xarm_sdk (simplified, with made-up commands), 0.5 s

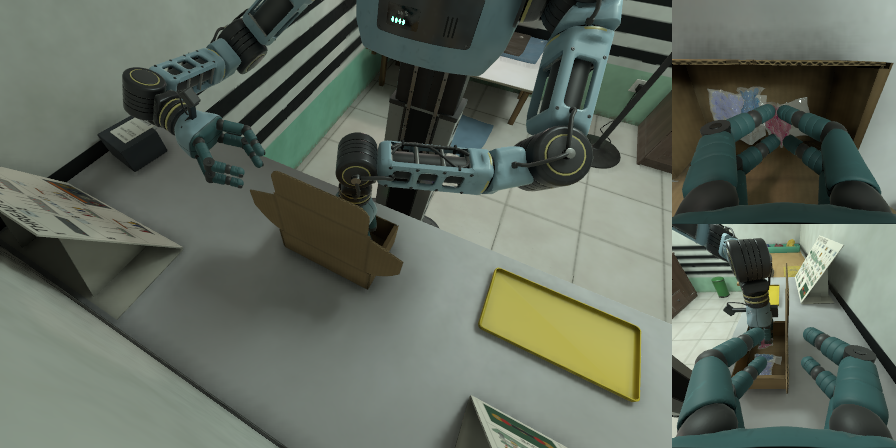R 509 -162 240, 1 94 -34, 100 -1 -1, 39, tips 18 -28 131, 19 28 131, -19 28 131, -19 -28 132. L 446 23 64, 0 0 -100, 2 100 0, 1, tips 18 1 127, 19 -17 129, -19 -11 127, -19 6 126. Base. Camera 793 179 653, -50 -28 -82, -48 88 -1
right.set_servo_cartesian([509.0, -162.5, 240.2, -179.0, -70.1, 88.3])
right.set_gripper_position(300)
right.move_thumb(18.5, -27.8, 131.3)
right.move_index(18.6, 27.9, 131.0)
right.move_middle(-18.6, 27.9, 130.9)
right.move_ring(-18.6, -27.9, 131.5)
left.set_servo_cartesian([446.3, 22.9, 63.6, 180.0, 0.0, 178.7])
left.set_gripper_position(10)
left.move_thumb(18.4, 0.8, 127.0)
left.move_index(18.6, -16.7, 128.7)
left.move_middle(-18.6, -11.5, 127.3)
left.move_ring(-18.6, 6.5, 125.6)
base.move(0.0, 0.0, 0.0)

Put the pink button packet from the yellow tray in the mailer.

right.set_gripper_position(302)
right.move_thumb(18.5, -28.2, 131.8)
right.move_index(18.6, 28.5, 130.5)
right.move_middle(-18.6, 28.2, 131.0)
right.move_ring(-18.6, -27.9, 131.6)
left.set_servo_cartesian([446.3, 24.4, 26.8, 180.0, 0.1, 178.7])
left.set_gripper_position(0)
left.move_thumb(18.4, -4.4, 124.2)
left.move_index(18.6, -8.5, 125.0)
left.move_middle(-18.6, -3.3, 123.8)
left.move_ring(-18.6, -1.9, 121.0)
